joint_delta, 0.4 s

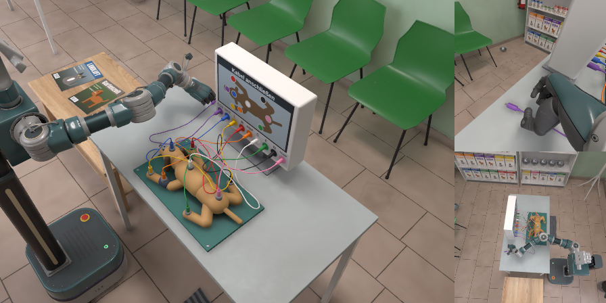R joints 96 17 -113 59 -122 72 -47, 781 -143 61, 44 12 -89, 31 -95 2, 12, tips 18 28 106, 17 67 108, 7 44 74, -10 40 66, -21 39 60. Torso joints 577. Base. Camera -63 -1235 1209, 45 51 -74, 75 -66 0

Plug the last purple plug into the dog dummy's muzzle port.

R470482501454499468488501t500500500i500500500m500500500r500500500l500500500 B500500500
